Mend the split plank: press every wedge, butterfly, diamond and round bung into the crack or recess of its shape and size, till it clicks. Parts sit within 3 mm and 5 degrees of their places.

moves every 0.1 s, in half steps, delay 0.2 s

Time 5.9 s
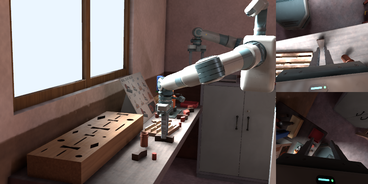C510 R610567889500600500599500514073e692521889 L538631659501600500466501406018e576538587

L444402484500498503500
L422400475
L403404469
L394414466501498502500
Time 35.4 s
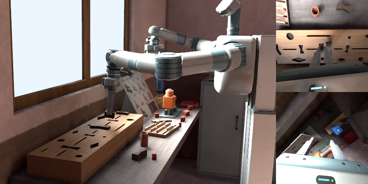C510 R529567852500600500592500539073e609520872 L471598644492600501485500401016e533534580

L496498488
L490498473500502500500
L474498445500506500500
L460498418501510502500
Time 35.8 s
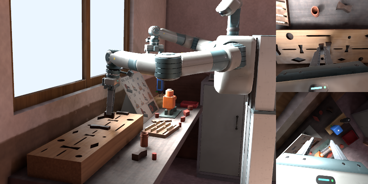C510 R529567852500600500592500539073e609520872 L470599644492600501484500401016e533534580

L448498395500512503500
L441500382500514503500
L440508378500514503500
L442518384500512503500e502500496
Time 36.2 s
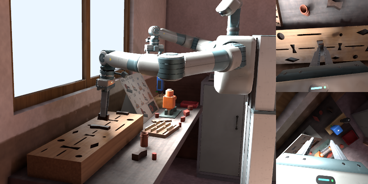C510 R529567852500600500592500539073e609520872 L463599631492600502479501402016e536534577

L452534401500510503500
L464546424498508501500
L480544453
L491536477
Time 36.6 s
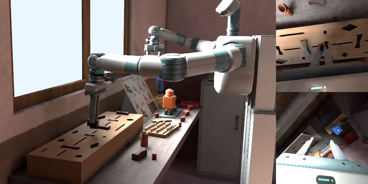C510 R529567852500600500592500539073e609521872 L454602614491600504473501404016e537535575

hold
L502508499500500503500
hold
hold
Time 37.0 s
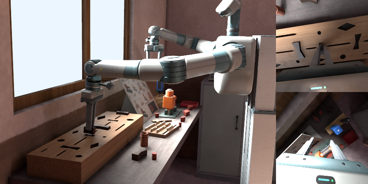C510 R529566852500600500592500539073e609521872 L452608609491600503471500404016e537537576

L502498499500500500500
hold
hold
L500502500
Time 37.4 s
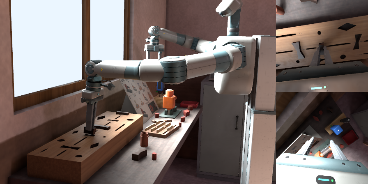C510 R529566852500600500592500539073e609521872 L452608609491600503471500404016e538537575

L503508500
L504512499
L506512498499500498500
L503512498497500490500
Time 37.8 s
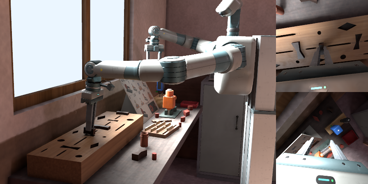C510 R529567852500600500592500539073e609521872 L452609610491600503471500404016e537537575

L500512500495500484500
L498514501494500482500
L500518500
L502520499
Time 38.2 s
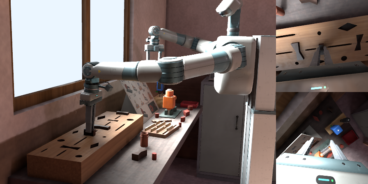C510 R529566852500600500592500539073e609521872 L452611610496600501471500404016e535538578

L502524499
L502526499
L502528499
L502534499500500500500
